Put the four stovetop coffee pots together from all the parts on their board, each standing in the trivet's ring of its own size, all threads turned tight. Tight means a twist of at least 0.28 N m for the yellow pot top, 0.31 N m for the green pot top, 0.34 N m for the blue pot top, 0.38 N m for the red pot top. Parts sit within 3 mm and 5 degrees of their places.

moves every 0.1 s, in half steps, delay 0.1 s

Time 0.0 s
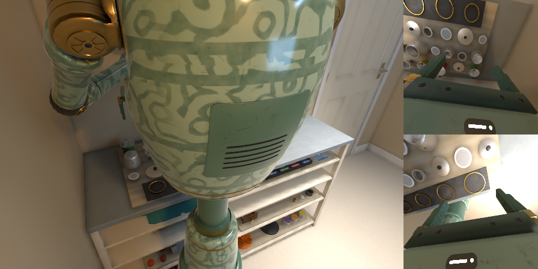C532 R547640487501600500594499535110e551587415 L435613462501600500406501466110e410565394

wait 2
R505498502500496496500
R512496504501492491500
R520494507503486486500
R528490513503480480500e503498507
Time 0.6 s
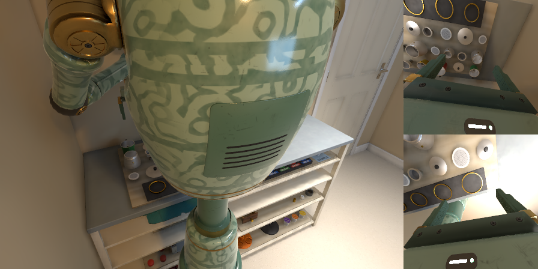C532 R548640488505600501592495539110e552587416 L435613462501600500406501466110e410565394

R535486519503474473500e502498512
R541480523502470467500e507498512
R549470526501464459500e512498515
R554460531499460453500e513498517
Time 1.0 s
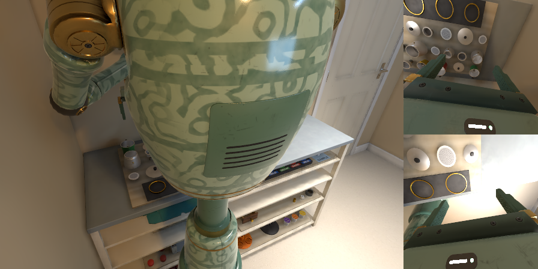C532 R556636493526596506579475556110e553586418 L435613462501600500406501466110e410565394

R557450536497458448500e513498518
R559438542496456439500e516496520
R558420546493454432500
R553404548491454426500
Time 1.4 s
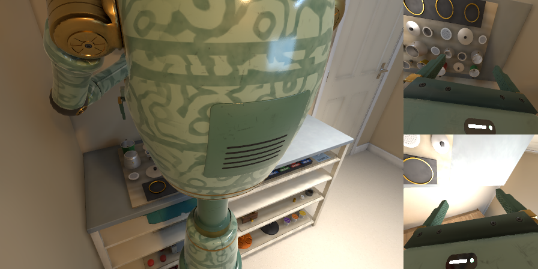C532 R568624501560578519540451577110e556586421 L435613462501600500406501466110e410565394

R544390548488456419500e520494520
R532374545485460411500e524492523
R516358541483466406500e524492525
R496346534483474399500e524492525
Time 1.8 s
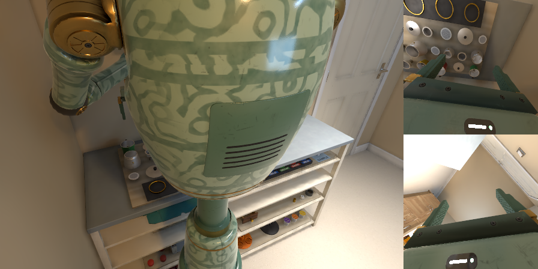C532 R576599512587533537481453586110e560584426 L435613462501600500406501466110e410565394

R473336525487482392500e527490526
R449324513491492386500e528486530
R427310500497504381500e531480537
R406298483507520378500e534474545
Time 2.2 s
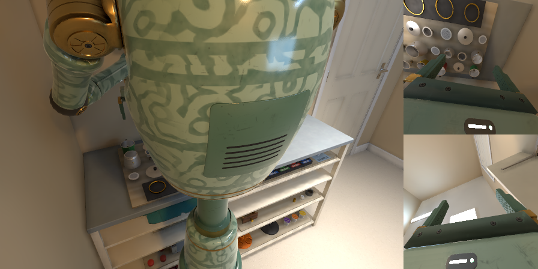C532 R568562516582465546449492585110e566582432 L435613462501600500406501466110e410565394

R384294461519538375500e537466552
R364310434533556378500e538460556
R348344410546570386500e541452557
R342394393561584395500e544448554
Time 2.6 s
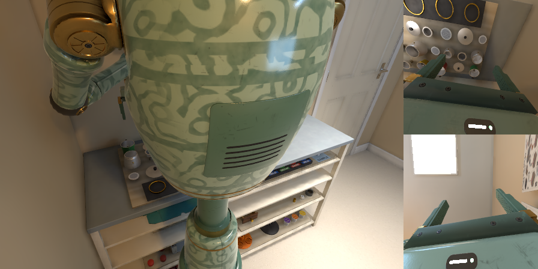C532 R542521505530406514484510598110e573575443 L435613462501600500406501466110e410565394

R345450390577590409500e545444551
R355504399592592422500e546442547 L501498497
R372550418606592436500e546440542
R396590446619584448500e546438536
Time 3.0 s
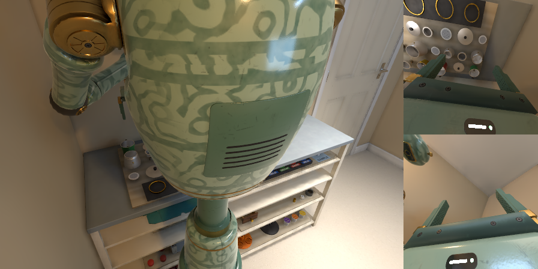C532 R510514483460417460537446575110e582564453 L435613462501600500406501466110e410565394

R424616475627572458500e544438532
R453628501635558466500e542438527
R479624519637536473500e537436524
R505612524636510476500e529432525
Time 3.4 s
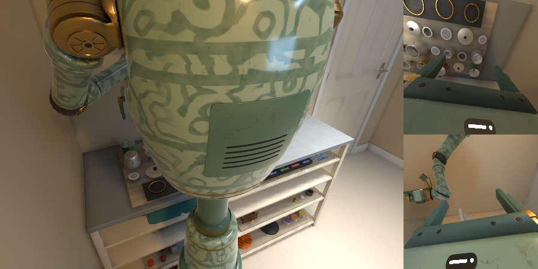C532 R495540479420487442532408476110e591552460 L435613462501600500406501466110e410565394

R522596519629484479500e517428528
R535576514616462477500e507422529
R549562518601450474500e502422527
R561548526591448474500
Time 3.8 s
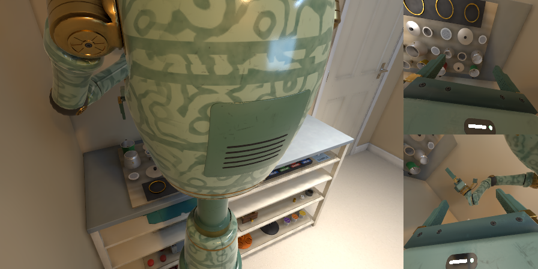C532 R501559483432551448534459415110e594537466 L435613462501600500406501466110e410565394

R567536536577448473500
R573524545568450470500
R574512549560454471500
R571504550549458471500
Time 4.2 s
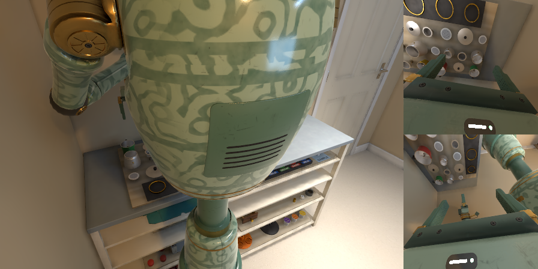C532 R516566492463587467562498422110e595523469 L435613462501600500406501466110e410565394

R567496547541462472500
R559490542535466474500
R552488536527472477500
R546486532522478479500
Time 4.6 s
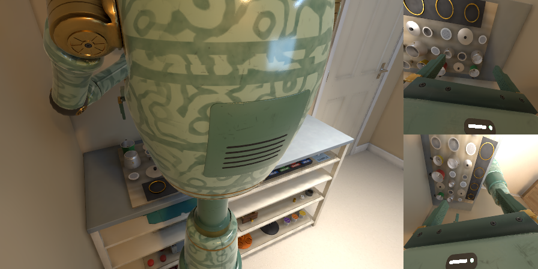C532 R528566501485598486580504440110e597513469 L435613462501600500406501466110e410565394

R537486524517484483500
R526490518512488487500
R516494509507492491500
R506496504
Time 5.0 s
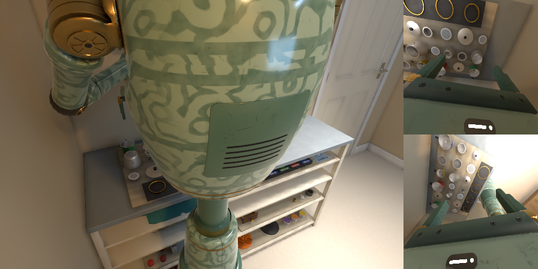C532 R537563508499600499588500453110e598508469 L435613462501600500406501466110e410565394

hold
hold
hold
B499499501
B497496506
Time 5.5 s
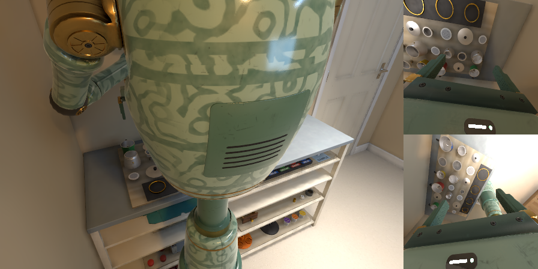C532 R537563508500600500589500453110e598507469 L435613462501600500406501466110e410565394

B494492512
B490487518
B487483524
B484479530
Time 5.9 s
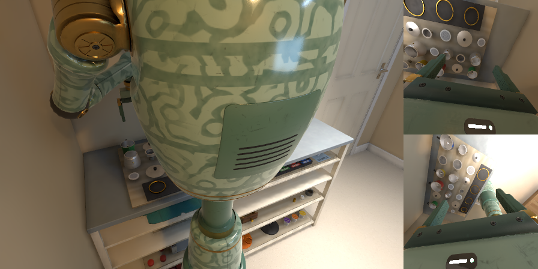C532 R536563508500600500590500457110e599507470 L436613458501600500408501462110e413565390

B481476534
B479473538
B478470542
B476467546
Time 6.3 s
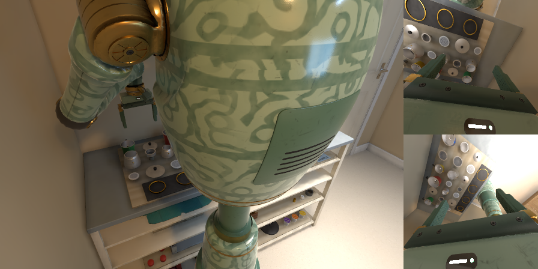C532 R535563506500600500594500467110e601507475 L441613445501600500412501452110e424565376

B474466548
B474464550
R504498499 B474464551
B473464551
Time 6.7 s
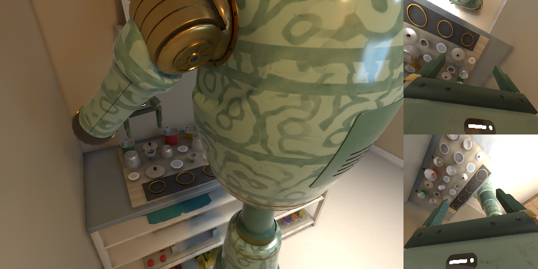C532 R533563503500600500598500481110e603507482 L449613429501600501420501439110e442565359

B474465549
L500500500 B475466548
B476468545
B477470542
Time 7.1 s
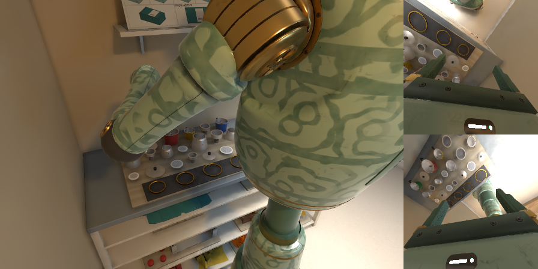C532 R532563500500600500600500496110e604507490 L460613415500600501430501428110e464565344

B479472539
B482476534
B485480529
B487484523
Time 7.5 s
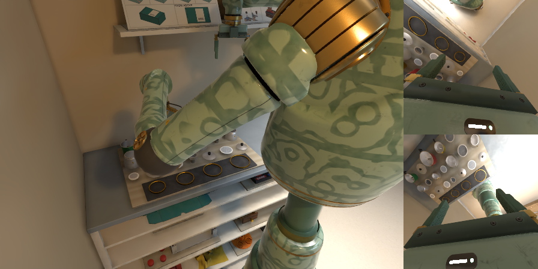C532 R532563498500600500600500507110e603507496 L469613405500600501439501421110e482565335

B490487518
B494492512
B497496505
hold
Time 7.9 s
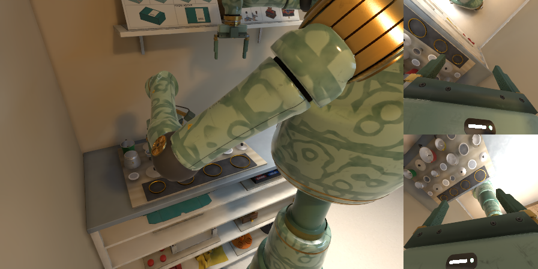C532 R531563497500600500599500512110e603507499 L473613401500600501443501418110e491565331

hold
hold
hold
hold
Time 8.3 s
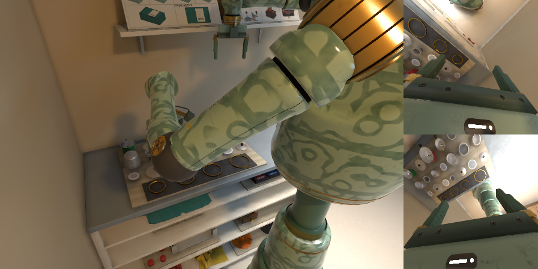C532 R531563497500600500599500512110e603507499 L473613401500600501443501418110e491565331

hold
L497498499501502502500
L491498499503504503500
L483496500507508506500e493494488
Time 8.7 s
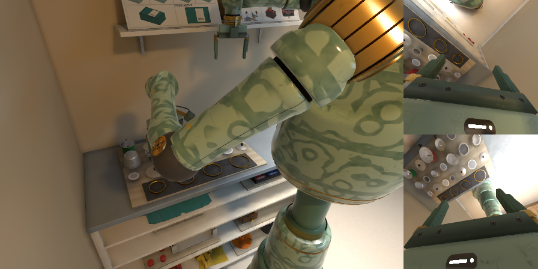C532 R531563497500600500599500512110e603507499 L473613401499600501442501419110e491565331

L477492502510514509500e487488483
L469488503511518513500e485486478
L461484504515522516500e486486473
L453478505517528521500e483482468
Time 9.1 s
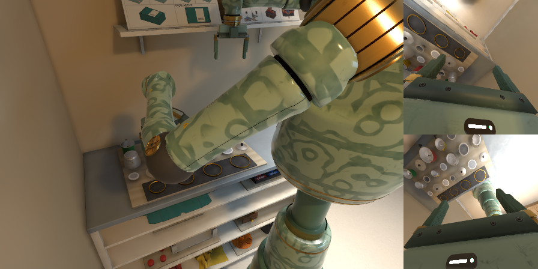C532 R531563497500600500599500512110e603507499 L467611402492599509433501426110e489563328

L446472505516534526500e482480464
L443466507518540531500e482476458
L441458508519546538500e482472453
L438446506517552545500e483468449
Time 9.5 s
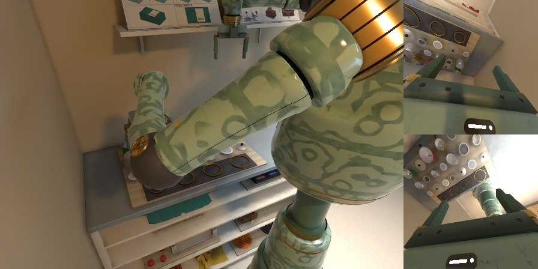C532 R531563497500600500599500512110e603507499 L455605403476594526416493446110e485559320

L439438508516556552500e484468446
L443428509513560557500e486464446
L452416508510564565500e489460442
L462404508509566574500e492456441
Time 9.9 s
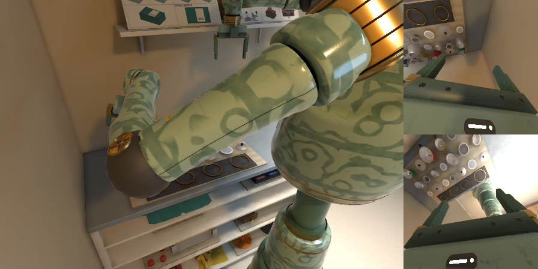C532 R531563497500600500599500512110e603507499 L442590405457576549410460483110e482552309

L476394509505570581500e494454440
L491384510504570588500e498452443
L506374510504568595500e501454446
L523370510505566599500e502452450
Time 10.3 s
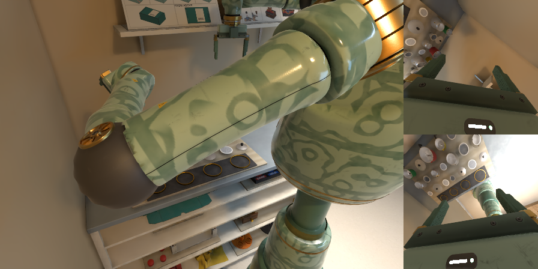C532 R531563497500600500599500512110e603507499 L437570406450548572445418517110e481541296

L541370512508564600500e501450459
L557374510508562600500
L568390504508558593500
L577408499508556587500
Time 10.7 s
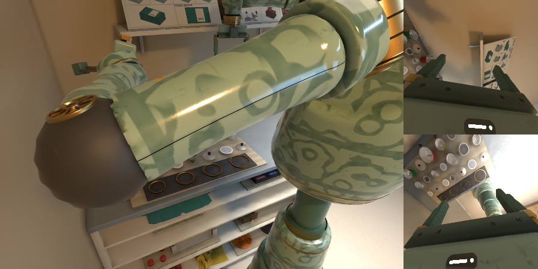C532 R531563497500600500599500512110e603507499 L447539409471510595536409520110e481530287

L580428491505554581500
L579448483501552577500
L574470476498548567500
L567486472496546562500
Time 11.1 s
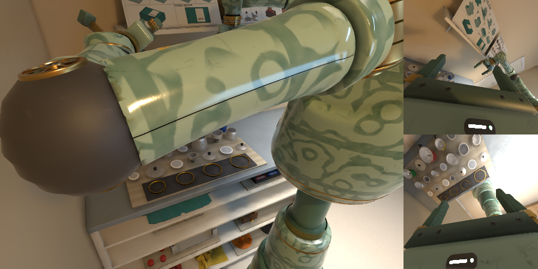C532 R531563497500600500599500512110e603507499 L462526407503501600581442499110e482522283

L556498468494542556500
L545508466491536549500
L534514466490530540500
L527516468489526534500
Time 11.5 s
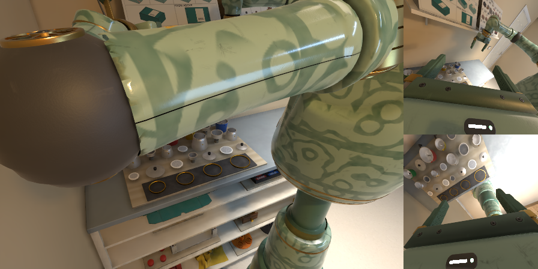C532 R531563497500600500599500512110e603507499 L476526399531516594594483472110e483517280

L517514472491520527500
L510512477493516520500
L509508484494512513500
L505504492497506508500
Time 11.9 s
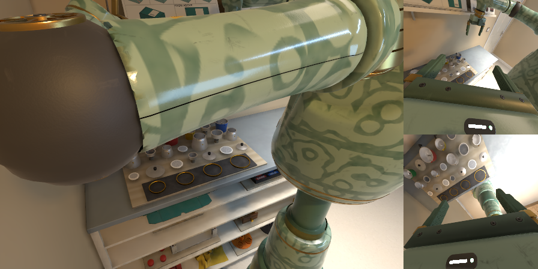C532 R531563497500600500599500512110e603507499 L479529394539529587591498459110e484515278

hold
hold
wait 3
R500504500e500504500 L500504500e500506500
R502514499e500512500 L502514499e500522500
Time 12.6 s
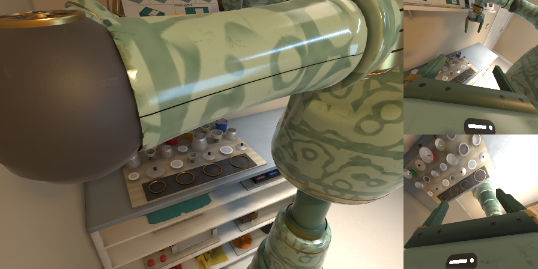C532 R531563497500600500599500512110e603507499 L480529393540531586591500458110e484515278

R502526499e500522500 L502526499e500538500
R500534500e500532500 L500534500e500548500
R500542500e500538500 L500542500e501554502
R500550500e500540500 L500552500e501554502
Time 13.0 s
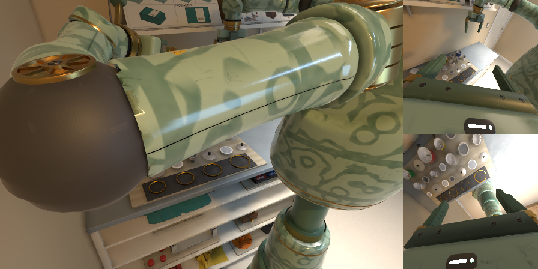C532 R531568497500600500599500512110e603512499 L480535393540531586591500458110e484522278

R502546499e500538500 L502546499e500550500
R502542499e500540500 L502542499e500550500
R502544499e500544500 L502544499e500552500
R500544500e500544500 L500544500e500550500
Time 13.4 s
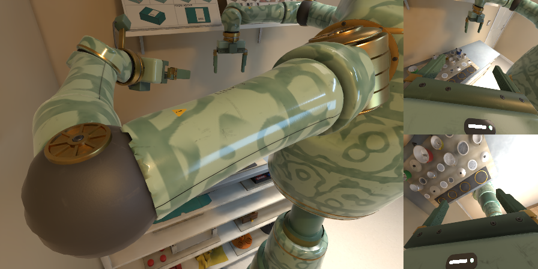C532 R531577497500600500599500512110e603520499 L480544393540531586591500458110e484533278

R500546500e498544501 L500546500e500552500
R500546500e500544500 L500546500e501554502
R501538497e500538500 L502538499e501546502
R502530499e500530500 L502530499e498536501
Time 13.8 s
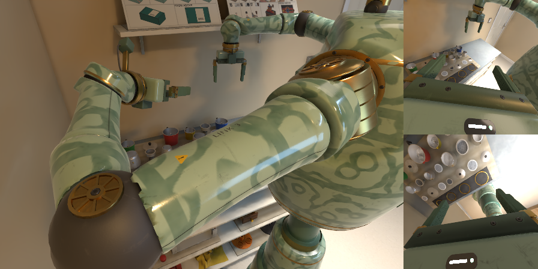C532 R531588497500600500599500512110e603530500 L479554393540531586591500458110e484545279

R502534499e500536500 L502534499e498540501
R500544500e498544501 L500544500e498550501
R500544500e498544501 L500546500e499552503
R500544500e499544503 L500544500e499552503
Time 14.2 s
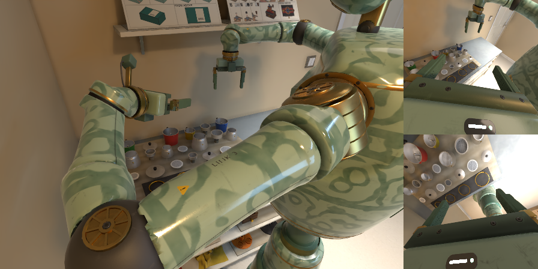C532 R531597497500600500599500512110e603538500 L480564393540531586591500458110e484554279

R500542500e499542503 L502540499e498550501
R502542499e499542503 L502542499e498550501
R502544499e499544503 L502546499e498552501
R500544500e499544503 L500544500e498552501
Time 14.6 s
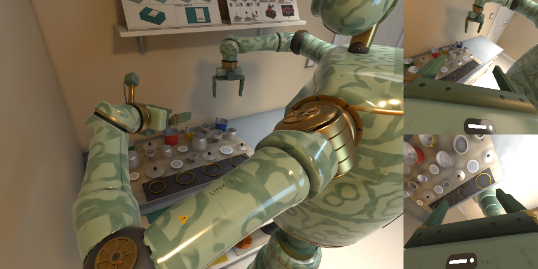C532 R531607497500600500599500512110e603548500 L479574393540531586591500458110e484565279

R500540500e499542503 L500538500e499552503
R502532499e501536502 L502530499e499546503
R502520499e501526502 L502522499e498536501
R502510499 L502512499e499526503
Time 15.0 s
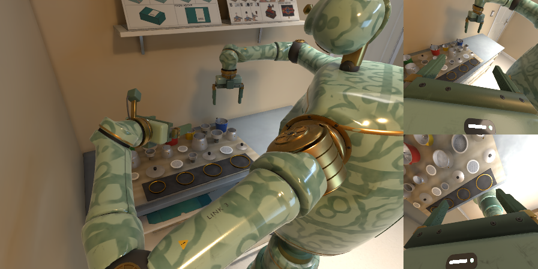C532 R531616497500600500599500512110e603557501 L479582393540531586591500458110e484576279

hold
hold
hold
hold
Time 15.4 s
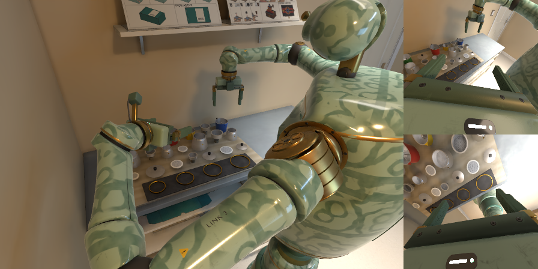C532 R531617497500600500599500512110e603558501 L480583393540531586591500458110e484580279

hold
R500506500e500506500 L500506500e500508500
R500516500e498516501 L500516500e499522503
R502528499e499526503 L500526500e499534503
R500536500e499534503 L500534500e498542501
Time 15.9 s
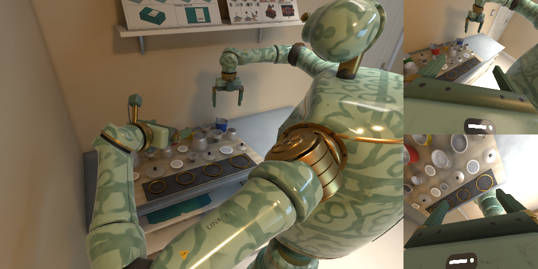C532 R531618497500600500599500512110e603560501 L480585393540531586591500458110e483582279

R500544500e500544504 L500544500e498548501
R500552500e498550505 L500552500e498552501
R500554500e498550505 L500556500e500552500
R502546499e498544505 L500546500e498546501
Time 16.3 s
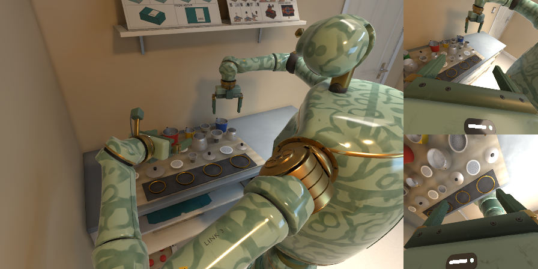C532 R531629497500600500599500512110e603569502 L479595393540531586591500458110e483592280

R502542499e498544505 L502542499e498544501
R500540500e498542505 L502540499e498542501
R500538500e498540505 L500538500e496538501
R500538500e498540505 L500538500e496540501
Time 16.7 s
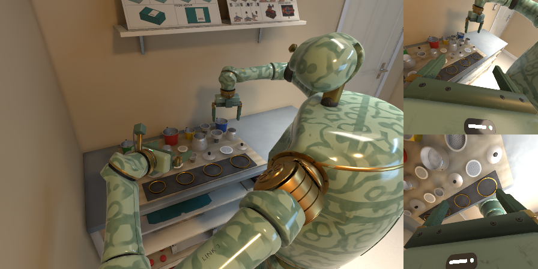C532 R531637497500600500599500512110e603579503 L479604393540531586591500458110e483602279

R502540499499500498500e498542505 L500538500e496542501
R502536499e498540505 L500538500e496538500
R500542500e498544507 L502542499e497542499
R500542500e500546506 L502540499e497542499
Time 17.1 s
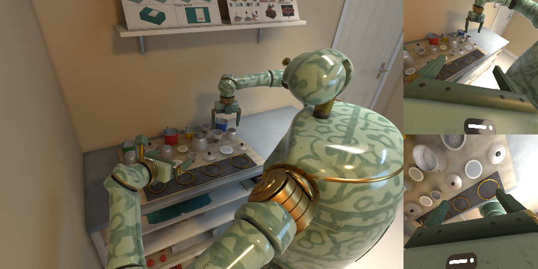C532 R531646497501600500599499512110e602587504 L479613393540531586591500458110e482610279

R500540500e500544506 L500540500e496540500
R502542499e500544506 L500542500e496540500
R502544499e501546508 L502542499e497540499
R500538500e500542506 L502536499e497536499
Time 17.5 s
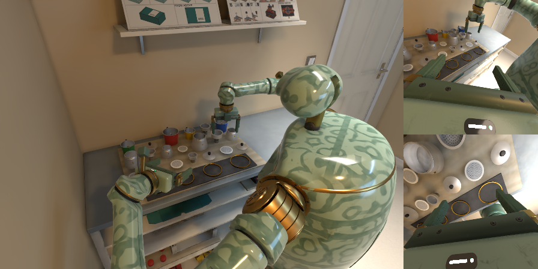C532 R531655497501600500599499512110e602597506 L479622393540531586591500458110e482619279

R500534500e498538507 L501534497e497534499
R501534497e500540506 L501536497e496534500
R501540497e501544508 L502540499e496536500
R500538500e501544508 L500536500e496534500
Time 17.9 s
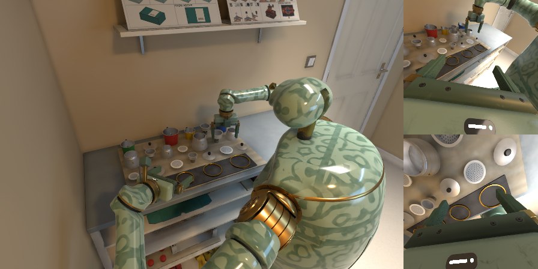C532 R531665497501600500599499512110e602606507 L479631393540531586591500458110e481627279

R502528499e501540508 L502528499e496530500
R502516499501500502500e502530506 L504518499e496524500
Le498516501
hold
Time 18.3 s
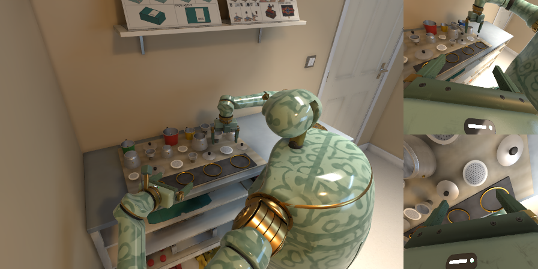C532 R531671497500600500599500512110e602615509 L480638393540531586591500458110e480634278

hold
hold
hold
R485492510
